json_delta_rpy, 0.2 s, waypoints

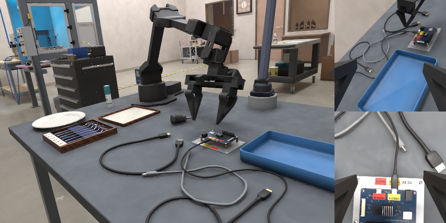R 392 -22 80, 39 -3 -92, -11 -99 -1, 66. L 306 242 188, 53 -73 -43, -83 -35 -43, 66. Camera 915 258 283, -76 -58 -29, -58 81 -9

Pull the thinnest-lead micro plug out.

{"right": {"position": {"x": -2.9, "y": 5.2, "z": -6.8}, "rotation": {"roll": -0.9, "pitch": 2.0, "yaw": -1.8}}, "left": {"rotation": {"roll": -0.1, "pitch": 0.0, "yaw": 0.0}}}
